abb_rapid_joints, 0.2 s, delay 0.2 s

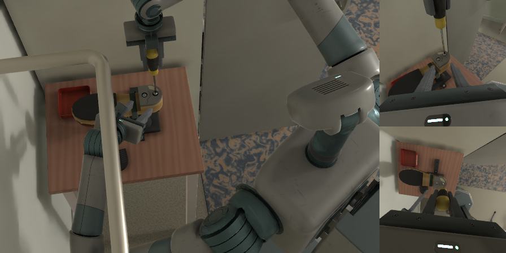R joints 114 13 -105 90 113 -81 107, 595 12 349, 0 0 -100, -55 -83 -1, 31. L joints 34 41 -32 124 -109 68 -11, 570 95 218, 33 -73 -60, -91 -42 0, 50. Torso joints 711. Base. Camera -95 530 1586, 34 -33 -88, -68 -73 1
T_ROB_R: MoveAbsJ [113.6,12.6,-104.7,90.4,112.9,-80.8,106.6], vmax, fine, tool0;
T_ROB_R: g_MoveTo 31.1;
T_ROB_L: MoveAbsJ [33.9,40.8,-32.4,123.7,-109.4,67.7,-10.9], vmax, fine, tool0;
T_ROB_L: g_MoveTo 50.0;
Set_torso [710.6];
Set_base [0.0,0.0,0.0];

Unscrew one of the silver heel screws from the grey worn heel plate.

T_ROB_R: MoveAbsJ [112.4,12.8,-104.2,90.8,111.6,-80.8,99.7], vmax, fine, tool0;
T_ROB_R: g_MoveTo 0.0;
T_ROB_L: MoveAbsJ [34.0,40.8,-32.5,123.5,-109.3,67.7,-11.0], vmax, fine, tool0;
Set_base [0.0,-0.1,0.0];
